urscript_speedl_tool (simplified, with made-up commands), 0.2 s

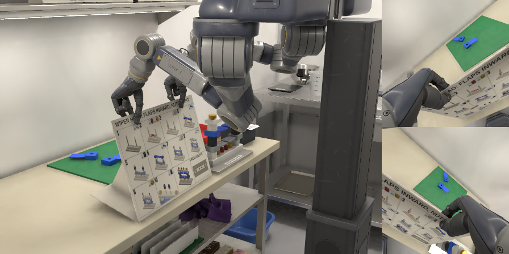R -42 357 1506, 14 99 -9, -84 17 52, 0, tips 15 37 124, 24 50 126, 6 51 125, -10 40 62, -21 39 56. L -169 357 1305, 14 99 -9, 84 -17 -52, 0, tips 15 -38 124, 25 -51 125, 5 -51 125, -10 -40 62, -21 -39 57. Base. Camera 1509, 0 28 96, 100 0 0

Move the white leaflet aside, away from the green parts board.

right: speedl(in_tool([0.002, -0.086, -0.039, -0.29, -0.02, 0.01]), a=5)
right: rq_move(255)
right: set_thumb([0.000, 0.000, 0.000])
right: set_index([0.000, 0.000, 0.000])
right: set_middle([0.000, 0.000, 0.000])
right: set_ring([0.000, 0.000, -0.007])
right: set_little([0.000, 0.005, -0.002])
left: speedl(in_tool([-0.002, 0.089, -0.039, 0.29, 0.02, 0.00]), a=5)
left: rq_move(255)
left: set_thumb([0.000, 0.000, 0.000])
left: set_index([0.000, 0.000, 0.000])
left: set_middle([0.000, 0.000, 0.000])
left: set_ring([0.000, 0.000, -0.007])
left: set_little([0.000, 0.000, 0.000])
set_base([0.000, 0.000, 0.00])
